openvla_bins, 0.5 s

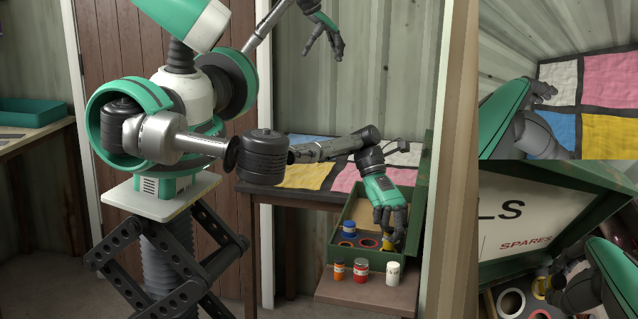R 343 167 1301, 3 94 34, 36 31 -88, 18, tips 15 28 125, 24 61 126, 6 62 125, -10 42 56, -22 41 51. L 257 -324 1781, -16 94 29, -96 -9 -26, 96, tips 15 12 123, 21 -106 124, 4 -106 125, -13 -107 122, -28 -104 102. Base. Camera 1487, -3 -94 -34

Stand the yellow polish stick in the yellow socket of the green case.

128 133 130 128 128 128 9 128 128 128 128 128 128 128 128 128 128 128 128 128 128 128 128 128 128 128 128 128 255 128 128 128 128 128 128 128 128 128 128 128 128 128 128 128 128 128 128
